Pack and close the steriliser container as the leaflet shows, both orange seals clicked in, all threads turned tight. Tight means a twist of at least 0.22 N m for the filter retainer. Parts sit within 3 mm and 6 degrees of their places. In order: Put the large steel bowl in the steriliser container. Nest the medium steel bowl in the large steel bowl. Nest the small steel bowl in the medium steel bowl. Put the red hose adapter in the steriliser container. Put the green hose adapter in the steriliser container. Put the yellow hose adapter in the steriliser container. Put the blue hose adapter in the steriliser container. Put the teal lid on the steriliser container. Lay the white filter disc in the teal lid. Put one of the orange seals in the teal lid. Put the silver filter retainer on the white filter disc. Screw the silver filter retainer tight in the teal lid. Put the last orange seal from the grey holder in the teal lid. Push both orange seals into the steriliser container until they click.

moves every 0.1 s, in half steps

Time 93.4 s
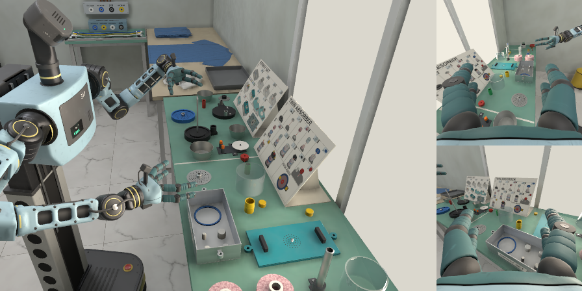C533 R480655446572510569569503428112t519434631i519566631m481566631r481434631e378625371 L475636580548509413413511453112t519566631i519434631m481434631r481566631e391675601

R497500500 L497498500
L500500500
L508500497500496500500
L521504494501492502500
L540506490500484503500
L558510487500478503500e518508487
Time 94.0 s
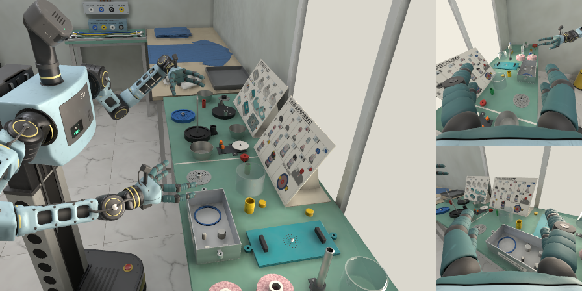C533 R480655446572510569569503428112t519434631i519566631m481566631r481434631e378625371 L478637579552510415415510449112t519566631i519434631m481434631r481566631e392675601

L574510482500470503500e523512480
L588506477500464500500e530514477
L600500473501458494500e532514476
L605488470500454487500e537514473
L605470464502450479500e541514467
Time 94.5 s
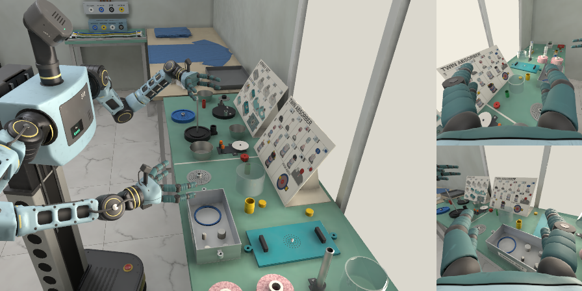C533 R480655446572510569569503428112t519434631i519566631m481566631r481434631e378625371 L499638574572509432431511428112t519566631i519434631m481434631r481566631e399678597

L599448459502448469500e545512464
L588420454504448455500e547510463
L565392454506450441500e548506464
L539366459511452427500e546500471
L508352471519452416500e540496480
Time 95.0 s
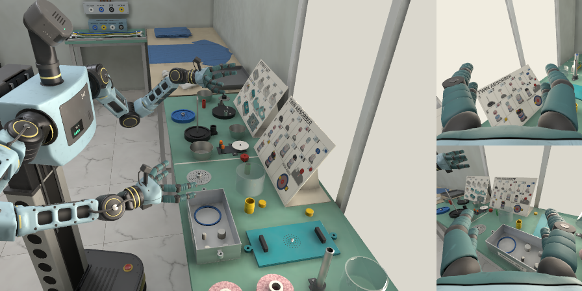C533 R480655446572510569569503428112t519434631i519566631m481566631r481434631e378625371 L518620566591481463470531410112t519566631i519434631m481434631r481566631e409679590

L480348490532450406500e532488496
L456356508550446403500e521482514
L437374519568444404500e509474536
L429400518589442409500e498466551
L432432509607440413500e491460562
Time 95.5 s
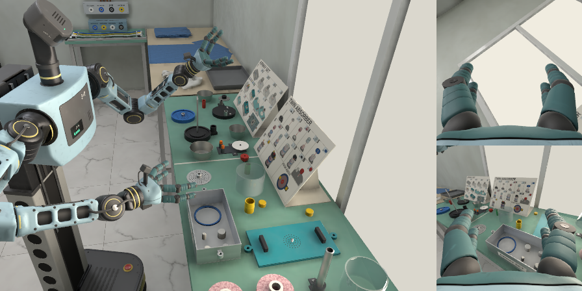C533 R480655446572510569569503428112t519434631i519566631m481566631r481434631e378625371 L511591567574436479531560426112t519566631i519434631m481434631r481566631e413675594

L441468484626444421500e486452565
R498498501 L459508461640450430500e486446565
L477546440655456440500e492438563
L491584422669462442500e503432558
L497616405690468431500e518420551
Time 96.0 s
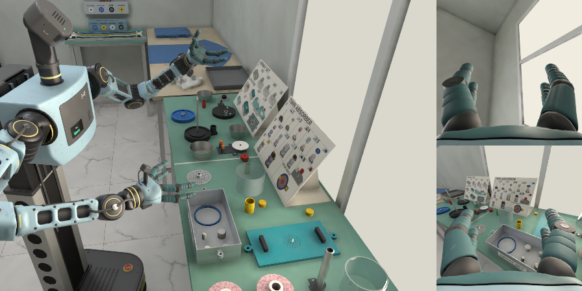C533 R480655446572510569569503428112t519434631i519566631m481566631r481434631e378625371 L501590559552444435581556517112t519566631i519434631m481434631r481566631e411663608

L491634394706484409500e537410543
L482636406709504392500e547404533
L475622436696526391500
L475604476678540400500
L480586517661546415500e528420511
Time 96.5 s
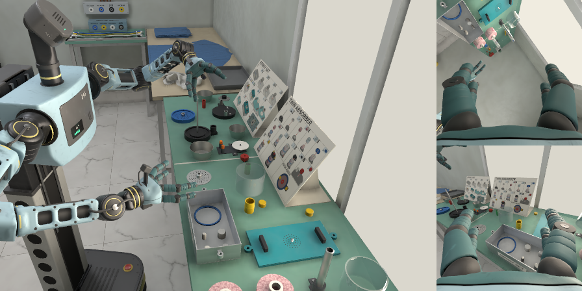C533 R480655446572510569569503428112t519434631i519566631m481566631r481434631e378626371 L498619538546533417577439519112t519566631i519434631m481434631r481566631e419644614

L487570550650548431500e518426511
L492552573637544446500e512434509
L496534585623540458500e506442508
L495518591610534470500e502452506
L494508589597528480500e499456506
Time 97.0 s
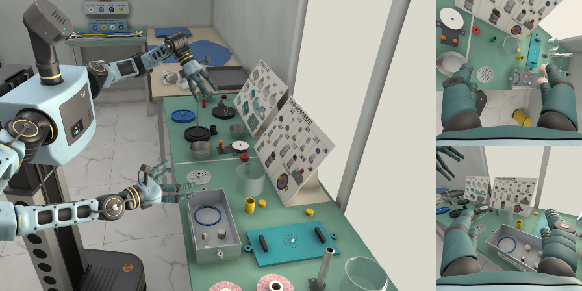C533 R480655446572510569569503428112t519434631i519566631m481566631r481434631e378625371 L497634554553579470529449419112t519566631i519434631m481434631r481566631e421630617

L492500583583524488500e496464505
L491494572567518493500e493474508
L491492559552514496500e494482505
L492492543539508499500e498488501
L493494528524504499500
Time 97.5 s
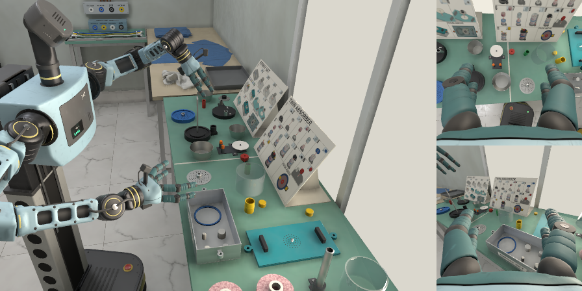C533 R480655446572510569569503428112t519434631i519566631m481566631r481434631e378626371 L495633570557582504514494401112t519566631i519434631m481434631r481566631e419624619

L495496514513502500500
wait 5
L497498500
hold
hold
R498498501499500498500
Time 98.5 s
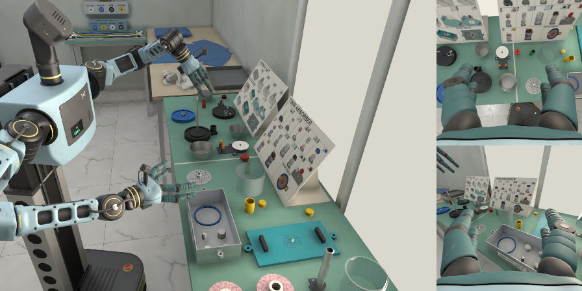C533 R480655446572510569569503428112t519434631i519566631m481566631r481434631e378625371 L495633572557582508513500401112t519566631i519434631m481434631r481566631e419624619

R496492505494496492500
R495480514484490475500
R491464524471482454500
R482450536456472428500 L496500501
R471440549441464404500
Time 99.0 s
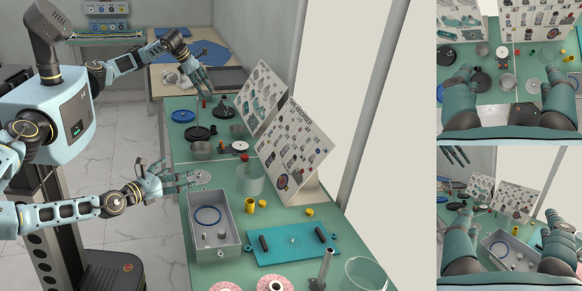C533 R479650449567505574573475436112t519434631i519566631m481566631r481434631e379626371 L495633572557582508513500401112t519566631i519434631m481434631r481566631e419624619

R456438558429456381500
R442444566419448361500 L497498500
R429460565412442341500
R419484558407434325500
R418512544403426313500
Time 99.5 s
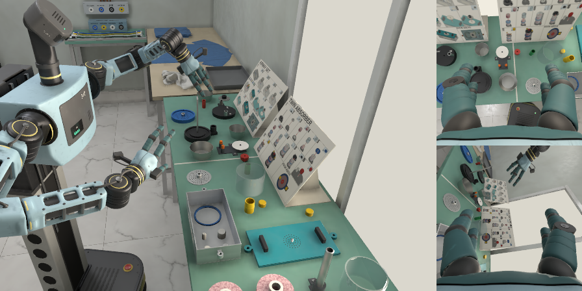C533 R466639463534503594507400500112t519434631i519566631m481566631r481434631e383627371 L495633572557582508513500401112t519566631i519434631m481434631r481566631e419624619

R428540521399418308500
R448564494397410308500
R477578462393402316500
R509580431388398326500
R543568403386396343500
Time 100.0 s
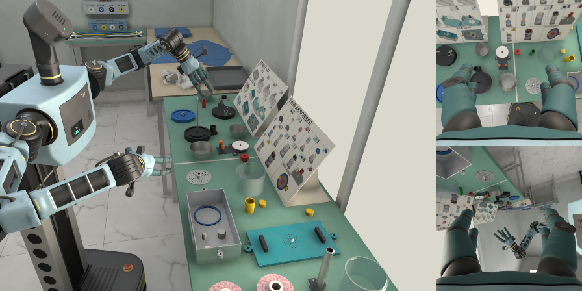C533 R456653461507556583400498509112t519434631i519566631m481566631r481434631e389627372 L495633572557582508513500401112t519566631i519434631m481434631r481566631e419624619

R566546381381400364500
R582516369380408385500e533504508
R586488364381422404500e528502507
R581464367388436424500e522504506
R571448377397450442500e522500506
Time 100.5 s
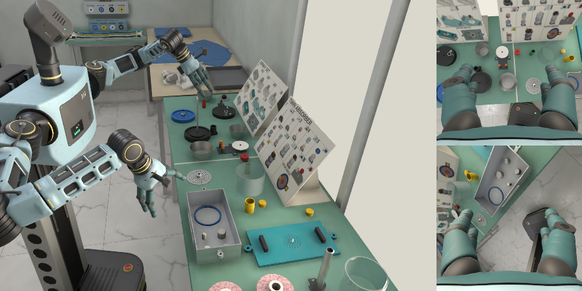C533 R473658432535590525450541424112t519434631i519566631m481566631r481434631e394627373 L495633572557582508513500401112t519566631i519434631m481434631r481566631e419624619

R556440394411462457500e519500506
R541442415426474471500e519500506
R528450437444484479500e512500503
R515466459463492487500e510500503
R504482479
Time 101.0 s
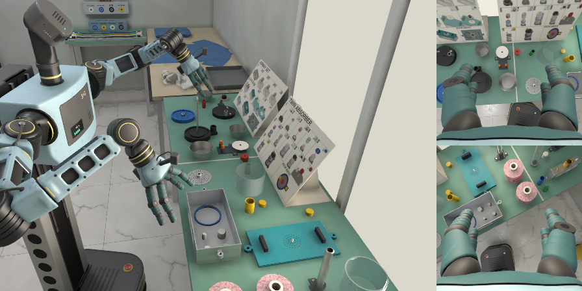C533 R483646413554583488474503404112t519434631i519566631m481566631r481434631e397627374 L495633572557582508513500401112t519566631i519434631m481434631r481566631e419624619

hold
R499498498499500498500
R498500501499500498500
hold
Rt500501500i500499500m500499500r500501500 L497502500
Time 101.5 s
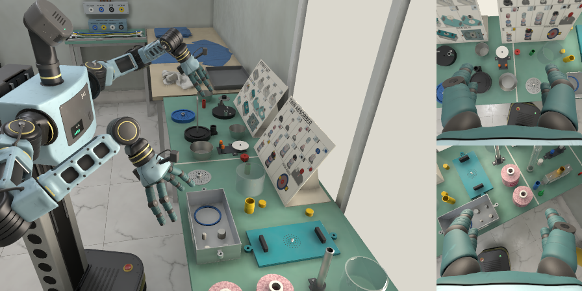C533 R484646412555582485474500403112t519434631i519566631m481566631r481434631e397627374 L495633572557582508513500401112t519566631i519434631m481434631r481566631e419624619

Rt500505502i500492503m500492503r500508503 L497522500500506500500
Rt500501500i500499500m500499500r500501500 L498552501500516500500
L497586502500526500500
L498612504501532502500
L495628504500536503500
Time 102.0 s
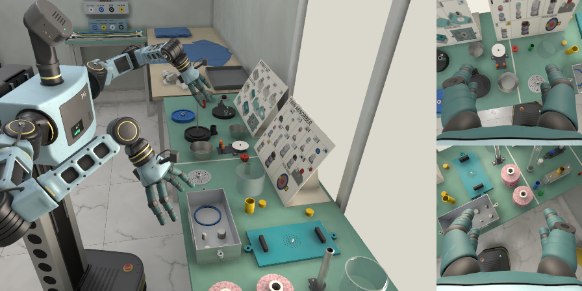C533 R484646412555582485474500403112t519436631i519564632m481564632r481436632e397627374 L495646572557582501501501400112t519566631i519434631m481434631r481566631e411625622

L497636502500540503500
L497636502500540503500
L498636504500540500500
L498636504500540500500
L498634504498540501500
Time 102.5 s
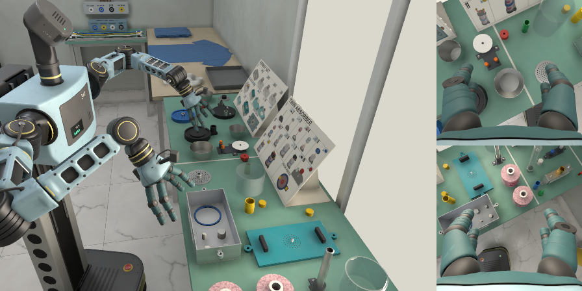C533 R484646412555582485474500403112t519435631i519565631m481565631r481436631e397627374 L495673572554583486474501404112t519566631i519434631m481434631r481566631e403625624

L497618502500534503500
L497596502501528502500
L498560501
L497528500500508500500
hold
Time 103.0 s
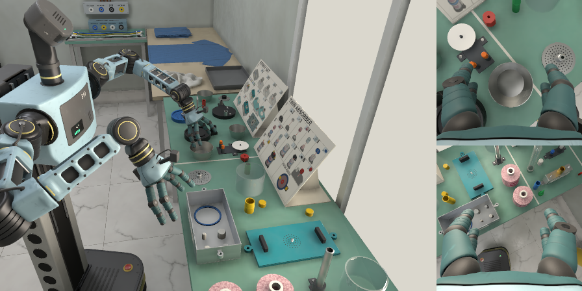C533 R484646412555582485474500403112t519435631i519565631m481565631r481436631e397627374 L495695572548584475453500412112t519566631i519434631m481434631r481566631e405629624

hold
hold
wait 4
R496498498
R494498499
hold
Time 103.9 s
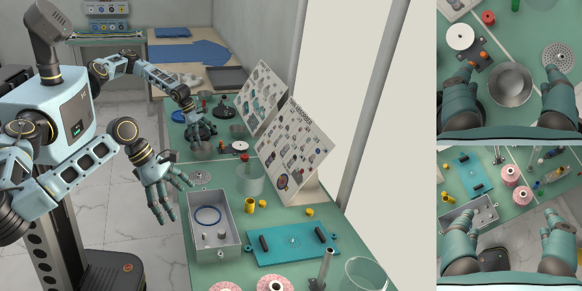C533 R483646412555582485474500403112t519435631i519565631m481565631r481436631e397627374 L495695572548584474453500412112t519566631i519434631m481434631r481566631e405629624

hold
hold
L498522497
L498546494
L498558494
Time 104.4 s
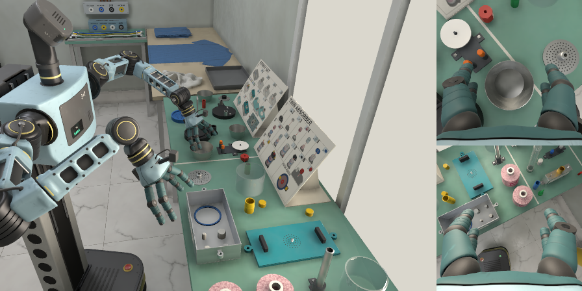C533 R483646412555582485474500403112t519435631i519565631m481565631r481436631e397627374 L495700572548584474453500412112t519566631i519434631m481434631r481566631e405630623

L499550498
L497532500
hold
R497498500
hold
hold
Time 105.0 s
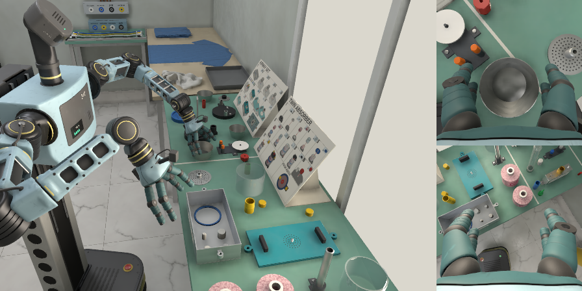C533 R483646412555582485474500403112t519435631i519565631m481565631r481436631e397627374 L495706572548584474453500412112t519566631i519434631m481434631r481566631e407633623

Lt500484500i500506500m500506500r500494500
Lt500476502i500514503
Lt500475500i500514503m500507500r500493500
Lt500484499i500515502m500509500r500492500
Li500512500m500510500r500490500
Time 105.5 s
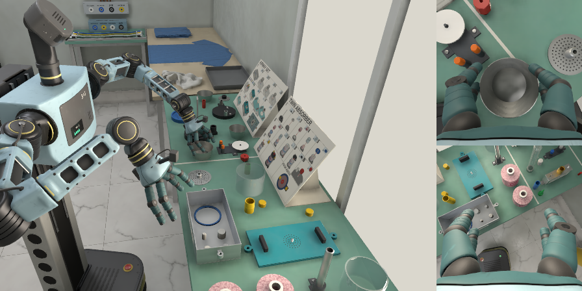C533 R483646412555582485474500403112t519435631i519565631m481565631r481436631e397627374 L495706572548584474453500412071t519537632i519450634m481440630r481561630e407633623

Li500510499m500513501r500488501
Li500509498m500517501r500483501
Li500509498m500522502r500478502
Lm500527502r500475502
Lm500529502r500476503
hold
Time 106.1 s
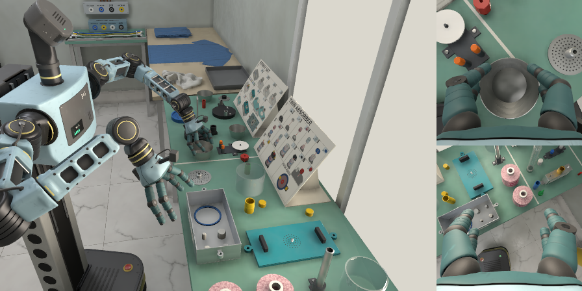C533 R483646412555582485474500403112t519435631i519565631m481565631r481436631e397627374 L495706572548584474453500412056t519536631i519464632m481442630r481560629e407633623

hold
L497482500
L499462498
L499444498
L498436497
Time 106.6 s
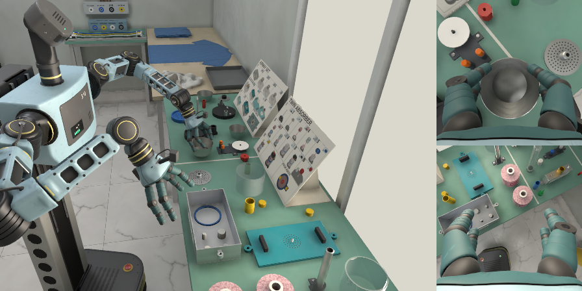C533 R483646412555582485474500403112t519435631i519565631m481565631r481436631e397627374 L495699571548584474453500412056t519536631i519464631m481442630r481560629e406631623

L498438494500502500500
L499448496
L499468496
L499484498
hold
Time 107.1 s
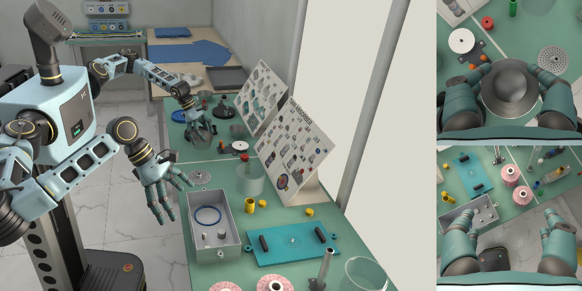C533 R483646412555582485474500403112t519435631i519565631m481565631r481436631e397627374 L495691571548584474452500412056t519536631i519464631m481442630r481560629e405628624

hold
hold
L501496474
L504492445
L508486410500502500500e550534480
L510482390e566538471
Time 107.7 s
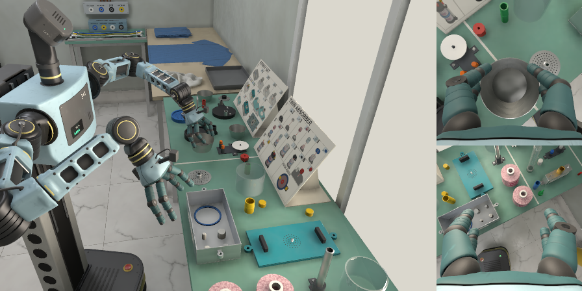C533 R483645412555582485474500403112t519435631i519565631m481565631r481436631e397627374 L496690560547584474452500412056t519536631i519464631m481442630r481560629e409632622

L511482377500504500500
L512482372
L512480372499504498500
L510480373
L510480373499504498500
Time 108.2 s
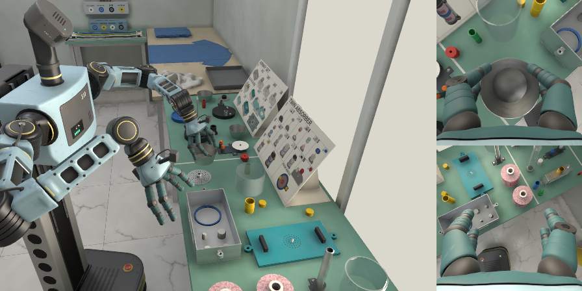C533 R483646412555582485474500403112t519435631i519565631m481565631r481435631e397627374 L499686532547584473450500413056t519536631i519464631m481442630r481560629e426641611

L510482373
L510480373500504500500
L510480373
L508482374499504498500
L511480374
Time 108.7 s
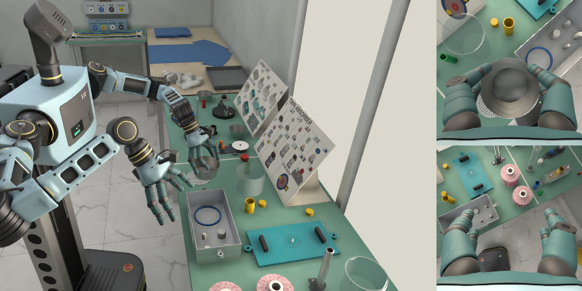C533 R483646412555582485474500403112t519435631i519565631m481565631r481435631e397627374 L502683504546584472448500415056t519536631i519464631m481442630r481560629e443647590

L510482376499504498500
L510482376
L509490378
L510502386499504498500
L506522418
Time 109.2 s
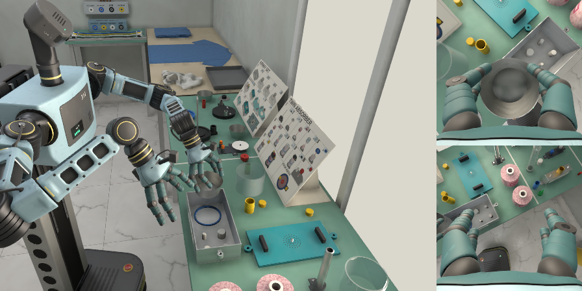C533 R483646411555582485474500403112t519435631i519565631m481565631r481435631e397627374 L505681479546584471446500416056t519536631i519464631m481442630r481560629e452646565

L504538455
L502534486
L500518500
hold
hold
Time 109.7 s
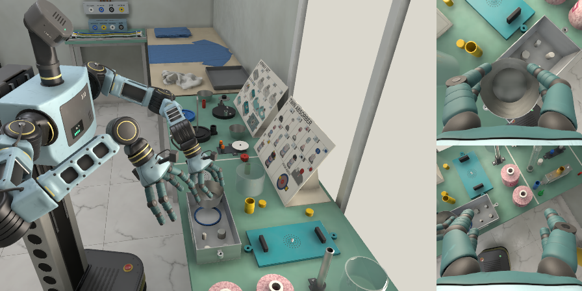C533 R483646412555582485474500403112t519435631i519565631m481565631r481435631e397627374 L505686473546584470446500416056t519536631i519464631m481442630r481560629e452647560

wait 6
L498498504
hold
hold
hold
L498518504
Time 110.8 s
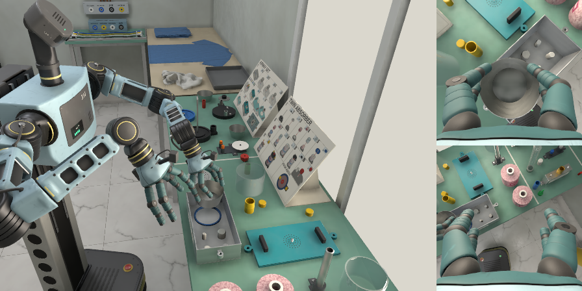C533 R483646412555582485474500403112t519435631i519565631m481565631r481435631e397627374 L505686473546584470445500416056t519536631i519464631m481442630r481560629e452648560

L498540504
L498560504
L497566502
L497566502
L497558502
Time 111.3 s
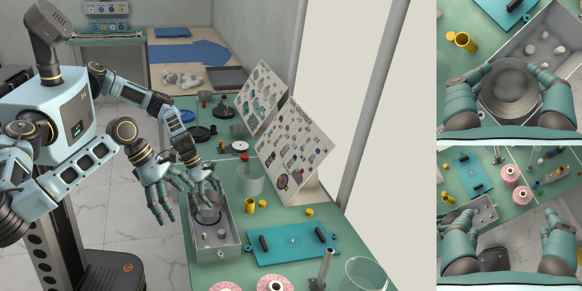C533 R483646412555582485474500403112t519435631i519565631m481565631r481435631e397627374 L505697473546584470445500416056t519536631i519464631m481442630r481560629e450652560

L497544502
L497532502
hold
hold
L500500503
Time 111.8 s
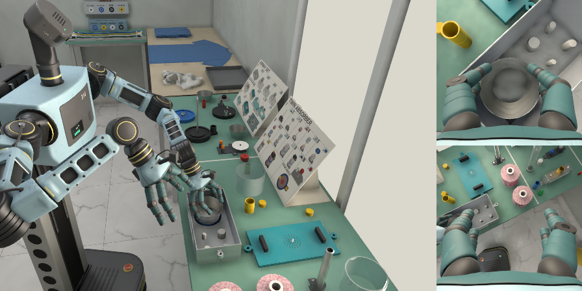C533 R483646412555582485474500403112t519435631i519565631m481565631r481435631e397627374 L505705473546584470445500416056t519536631i519464631m481442630r481560629e448655559

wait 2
Lm500501502r500502502
Lm500499503
Lm500503504r500500503
Lm500502504r500502502
Lm500497501r500503500
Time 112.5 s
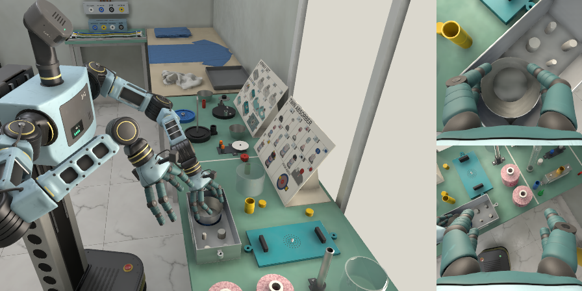C533 R483646412555582485474500403112t519435631i519565631m481565631r481435631e397627374 L505705473546584470445500416056t519536631i519464631m481441633r481565631e448655559

Lm500490498r500503499
Lm500486494r500501498
Lm500494497r500499499
L497498502m500500499r500499500
Lm500504501
Lr500500501
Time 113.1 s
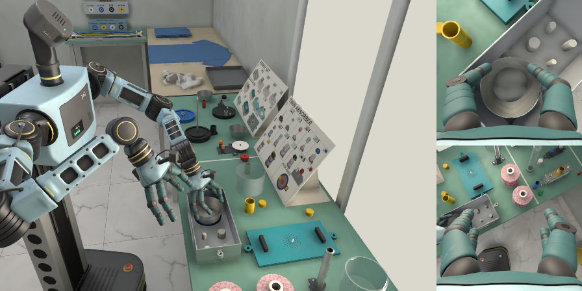C533 R483646412555582485474500403112t519435631i519565631m481565631r481435631e397627374 L505705473546584470445500416056t519536631i519464631m481434631r481566631e448655559

hold
hold
L498482501
L498464501
L500444503
L497436502
